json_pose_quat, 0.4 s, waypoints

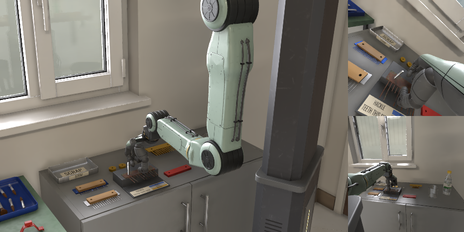R 484 -197 854, -3 1 -100, 89 -46 -3, 21, tips 22 28 129, 23 84 130, 8 52 89, -13 49 80. Base. Camera -319 1050 1653, 43 -83 -36, -88 -47 2
{"arm": {"position": [0.484, -0.197, 0.854], "rotation": [0.013, -0.853, -0.522, 0.008], "gripper": 0.021, "thumb": [0.022, 0.028, 0.129], "index": [0.023, 0.084, 0.130], "middle": [0.008, 0.052, 0.089], "ring": [-0.013, 0.049, 0.080]}, "base": [0.000, 0.000, 0.000]}

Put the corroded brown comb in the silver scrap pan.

{"arm": {"position": [0.485, -0.197, 0.841], "thumb": [0.022, 0.027, 0.129], "ring": [-0.013, 0.048, 0.079]}}
